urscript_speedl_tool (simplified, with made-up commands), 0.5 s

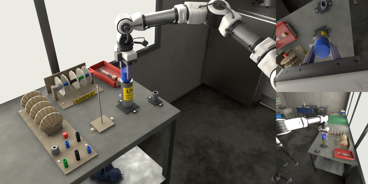R -56 603 937, 0 100 0, 53 0 -85, 45. Base. Camera 1572, 0 60 80, 100 1 0

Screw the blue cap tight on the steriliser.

speedl(in_tool([0.000, 0.000, 0.000, 0.01, -0.01, 0.06]), a=5)
rq_move(117)
set_base([0.000, 0.000, 0.000])
